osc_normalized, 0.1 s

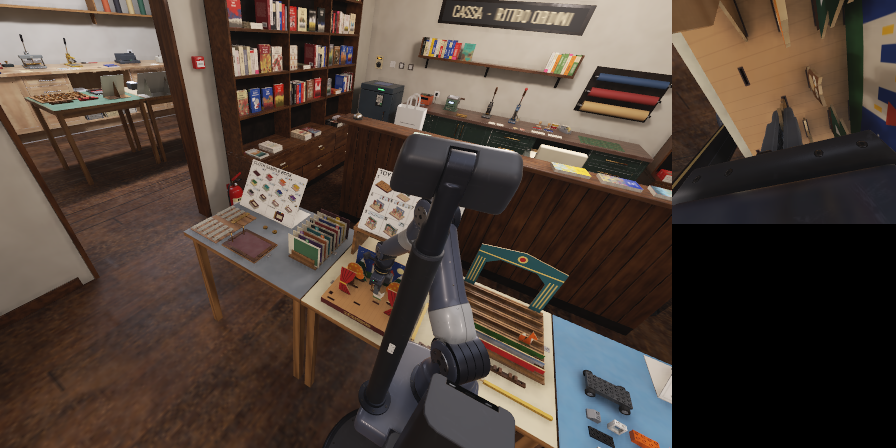R 360 309 77, 0 0 -100, 100 -3 0, 3. Base. Camera -453 137 972, 73 36 -58, 49 -87 9

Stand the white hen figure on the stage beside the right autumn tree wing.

[0.002, 0.000, -0.018, 0.000, 0.000, 0.000, 1.00, 0.000, 0.000, 0.000]
